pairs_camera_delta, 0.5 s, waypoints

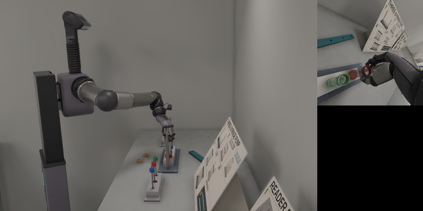R 44 154 1500, 4 98 21, 49 17 -86, 28, tips 11 18 104, 20 59 105, 6 59 105, -8 34 49. Base. Camera 604, -4 -98 -21

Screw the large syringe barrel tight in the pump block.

position x=-1 y=-1 z=-1 rotation rx=-2.1 ry=-58.9 rz=-12.8 grip=+5 thumb thumb_x=+1 thumb_y=-2 thumb_z=+0 index index_x=+0 index_y=+3 index_z=+0 middle middle_x=+0 middle_y=+2 middle_z=+0 ring ring_x=+0 ring_y=+0 ring_z=+4 | base forward=+0 left=+0 turn_left=+0.0
